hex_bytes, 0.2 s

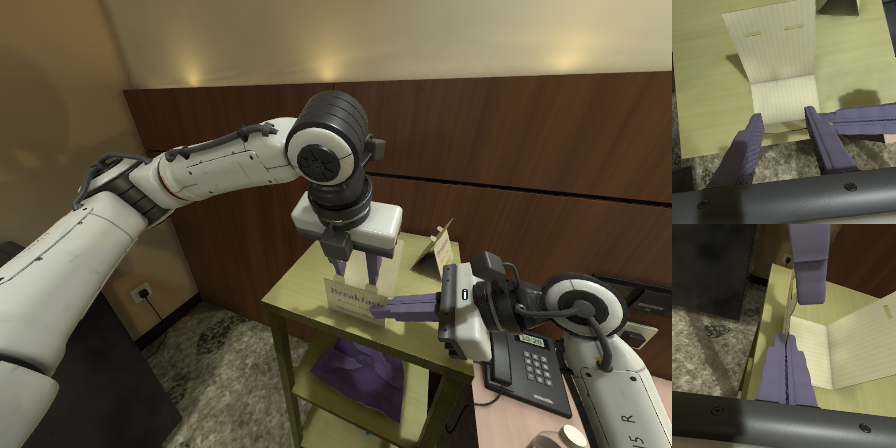R 79 330 293, -74 53 43, 39 -18 90, 0. L 37 260 313, 17 90 40, 92 1 -40, 49. Base. Camera 384, 0 47 88, 100 0 0

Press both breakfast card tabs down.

800800800800800800FFF83D80181B8008008009D8800800800
